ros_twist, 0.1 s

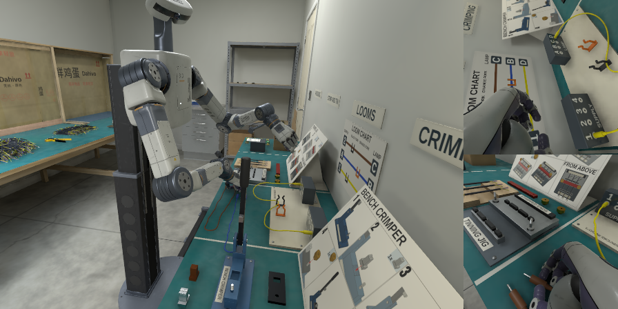R 326 145 796, -20 41 -89, 89 45 0, 1, tips 18 34 106, 18 57 108, 7 44 67, -10 41 59, -21 40 54. L 581 137 1017, 58 21 -79, -34 94 0, 10, tips 18 -29 107, 18 -66 108, 7 -43 74, -10 -40 66, -21 -40 59. Base. Camera 476 -953 1333, -15 94 -31, 99 17 4

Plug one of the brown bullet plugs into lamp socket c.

right_twist: {linear: {x: 0.000, y: 0.000, z: 0.020}, angular: {x: 0.00, y: 0.00, z: 0.00}}
right_gripper: {position: 0.000}
right_thumb: {thumb_x: 0.010, thumb_y: 0.012, thumb_z: -0.011}
right_index: {index_x: 0.009, index_y: -0.020, index_z: -0.010}
right_middle: {middle_x: 0.000, middle_y: 0.010, middle_z: -0.019}
right_ring: {ring_x: 0.008, ring_y: -0.001, ring_z: -0.016}
right_little: {little_x: -0.002, little_y: 0.008, little_z: -0.010}
left_twist: {linear: {x: 0.000, y: 0.000, z: 0.000}, angular: {x: 0.00, y: 0.00, z: 0.00}}
left_gripper: {position: 0.010}
left_thumb: {thumb_x: 0.000, thumb_y: 0.000, thumb_z: 0.000}
left_index: {index_x: 0.000, index_y: 0.000, index_z: 0.000}
left_middle: {middle_x: 0.000, middle_y: 0.000, middle_z: 0.000}
left_ring: {ring_x: 0.000, ring_y: 0.000, ring_z: 0.000}
left_little: {little_x: 0.000, little_y: 0.000, little_z: 0.000}
cmd_vel: {linear: {x: 0.000, y: 0.000}, angular: {z: 0.00}}
